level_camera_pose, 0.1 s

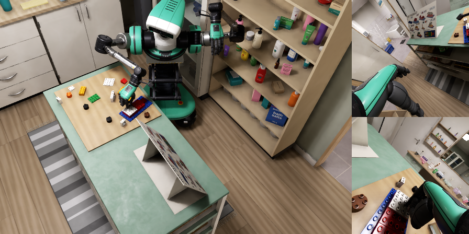R -265 1358 1173, -13 98 -16, -61 -21 -76, 0, tips 21 44 80, 17 47 124, 6 44 74, -10 40 66, -22 39 60. L 231 1133 1453, 0 100 -1, -7 1 100, 96, tips 15 12 123, 21 -106 124, 4 -106 125, -13 -107 122, -28 -104 102. Base. Camera 1412, 1 78 63, 100 -1 0
R434839543487598484439479424000t500500500i500500500m500500500r500500500l500500500 L558783613500600499493501600096t500500500i500500500m500500500r500500500l500500500 B500500500

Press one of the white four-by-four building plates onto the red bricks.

R434841543487598484439479424000i500502501
